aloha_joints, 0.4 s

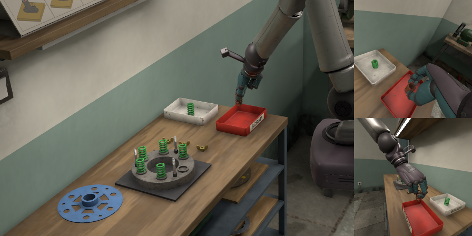R joints 16 19 -19 122 109 -15 -52, 421 -294 961, 31 1 -95, 2 -100 -1, 18, tips 14 29 124, 24 61 126, 6 62 125, -10 43 56, -22 42 51. Torso joints 676. Camera 80 1542 1815, 27 -85 -44, -96 -26 -8
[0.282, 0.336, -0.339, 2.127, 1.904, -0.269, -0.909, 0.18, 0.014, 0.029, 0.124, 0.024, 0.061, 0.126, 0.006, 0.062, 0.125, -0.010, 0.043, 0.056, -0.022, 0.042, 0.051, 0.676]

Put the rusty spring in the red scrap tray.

[0.336, 0.554, -0.328, 2.124, 1.131, -0.249, -0.056, 0.03, 0.017, 0.043, 0.120, 0.022, 0.052, 0.123, 0.005, 0.055, 0.122, -0.010, 0.044, 0.055, -0.021, 0.042, 0.051, 0.676]
